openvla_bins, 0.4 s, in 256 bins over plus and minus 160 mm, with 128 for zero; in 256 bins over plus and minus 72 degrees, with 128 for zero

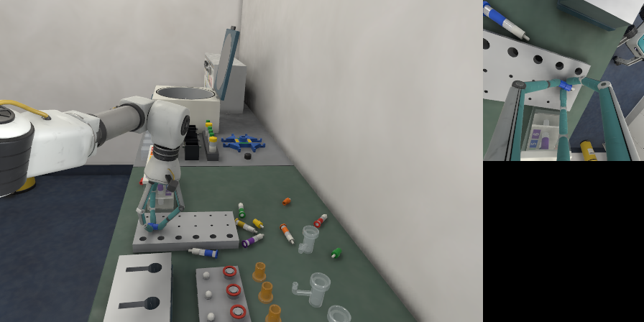R -226 168 817, -23 89 40, -97 -23 -5, 14, tips 0 -13 197, 13 6 199, -12 7 199. Base. Camera 541, 8 -91 -40

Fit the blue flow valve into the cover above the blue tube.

131 90 111 128 128 128 0 128 128 128 128 128 128 128 128 128 128 128 128
